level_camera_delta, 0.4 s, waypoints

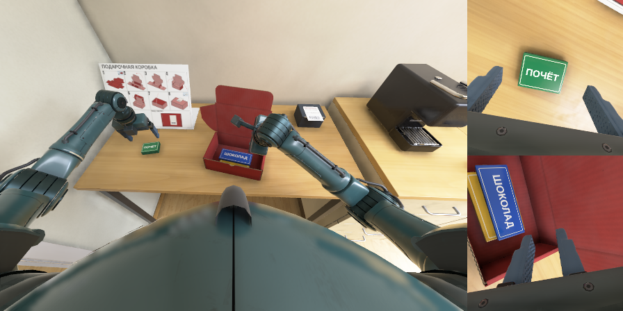R 72 404 394, -9 77 63, 20 -61 77, 28. L -391 483 482, -4 97 22, 99 0 17, 102. Base. Head 0 52. Camera 1371, 0 79 62, 100 0 0

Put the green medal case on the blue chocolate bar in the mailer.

R585441502506491509500 L500500500 B500500500 E500500
